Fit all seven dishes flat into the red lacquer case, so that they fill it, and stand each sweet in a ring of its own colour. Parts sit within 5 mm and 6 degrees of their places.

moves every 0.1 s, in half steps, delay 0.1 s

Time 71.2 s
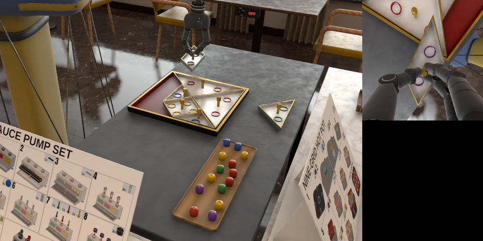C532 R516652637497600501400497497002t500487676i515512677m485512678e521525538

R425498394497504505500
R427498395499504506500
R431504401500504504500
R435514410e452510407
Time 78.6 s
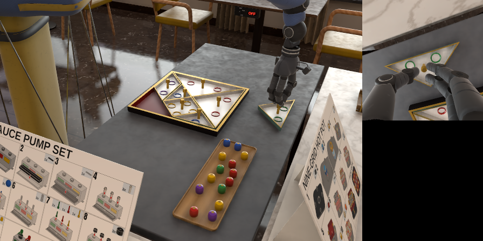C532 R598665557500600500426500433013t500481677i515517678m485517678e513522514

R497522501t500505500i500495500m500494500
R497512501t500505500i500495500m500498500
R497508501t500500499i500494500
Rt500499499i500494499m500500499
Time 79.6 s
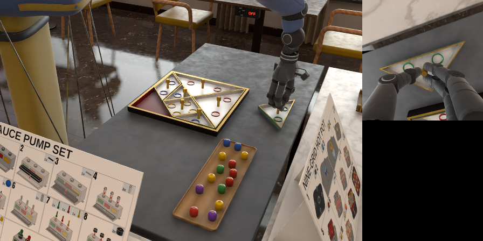C532 R598670557500600500426500433002t500486676i515511678m485511678e514526516

R497490501
R499480502
R498460504
R494442504500498500500
R476422504500492500500
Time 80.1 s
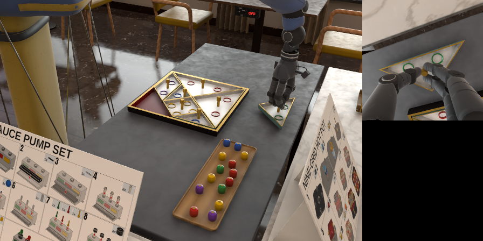C532 R597667557500600500426500433002t500487676i515511678m485511678e513524514

R448418506499486502500
R415440505499482502500
R389470508498478504500
R376492508498476504500e467478446
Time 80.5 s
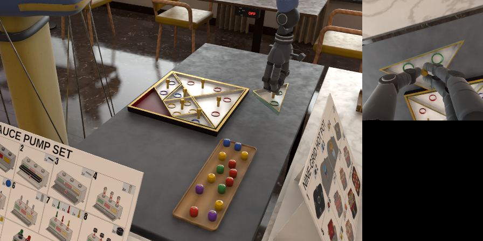C532 R588652558501600500432500426002t500487676i515511678m485511678e508512504

R372496511498476504500e468482451
R370498510498476504500e467488450
R372494511500476504500e469490458
R372498511500476504500e464518451
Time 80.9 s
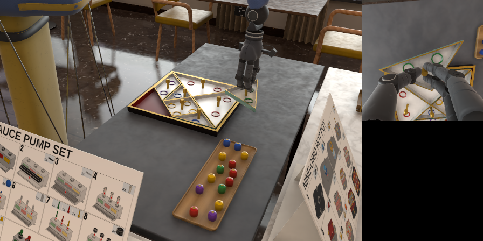C532 R562652560500600498446498416002t500487676i515511678m485511678e501507493

R372498511498476504500e460530445
R371498508498476504500e466524456
R373496509498476504500e472504466
R372498511498476504500e478502476
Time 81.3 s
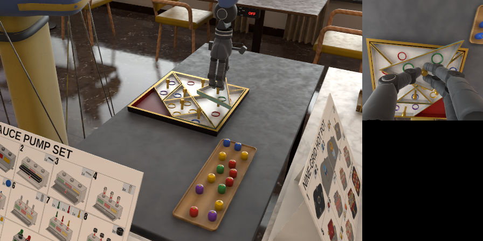C532 R535651561499600497461497408002t500487676i515511678m485511678e493510482

R374496511498476504500e481502480
R374498511498476504500e481508480
R373498509498476504500e483508480
R375496510498476504500e490512488
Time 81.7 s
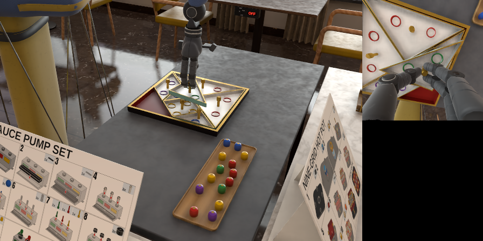C532 R509652563498600496478495402002t500487676i515511678m485511678e489510477

R377500511498478504500e495520493
R386514511499484502500e498530495
R407524508499490502500e499536497
R444534506e490556488
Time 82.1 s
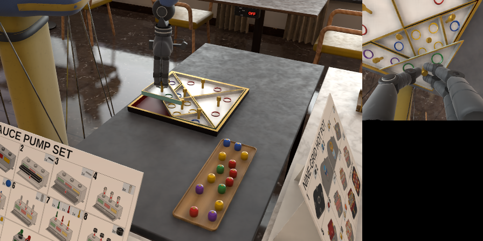C532 R483653564498600494494494400002t500487676i515511678m485511678e488514476

R476540504e481566480
R495526502e482544482
R497512501
R498500504
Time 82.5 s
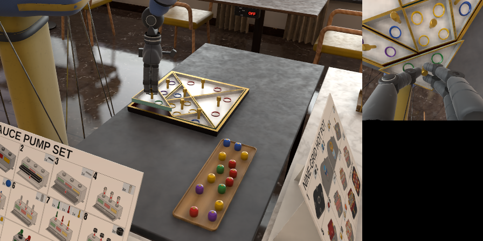C532 R476661565498600494496494400002t500487676i515511678m485511678e487525475

R496500503
hold
hold
hold
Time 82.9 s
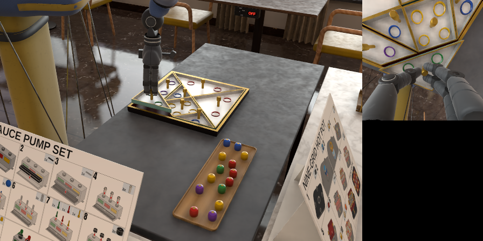C532 R476661565498600494496494400002t500487676i515511678m485511678e487526475

R498500504503500499500
R498502504504502497500
R496504503504504497500
R498504504504502497500
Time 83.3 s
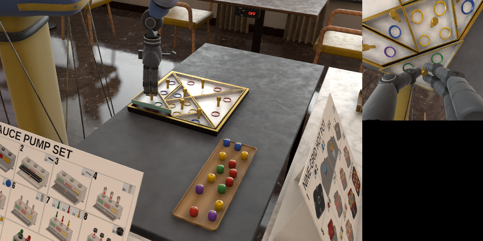C532 R476662565498600496495496400002t500487676i515511678m485511678e485527474

R498506504
R499510502
R497514501
R497514501
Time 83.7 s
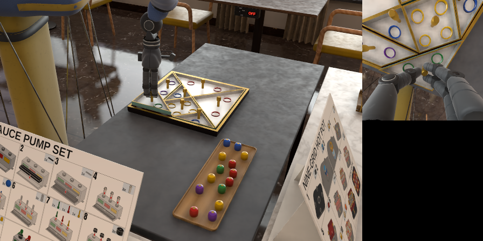C532 R476664565499600497494497400002t500487676i515511678m485511678e484529473

R498510504
R500508504e484524488
R501504503e476530481
R499504502e479524483
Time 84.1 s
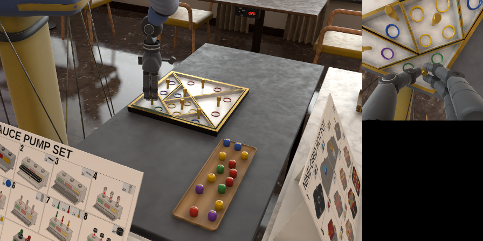C532 R476668565499600497494497400002t500487676i515511678m485511678e483532472

Re486514488
R498500504
hold
hold
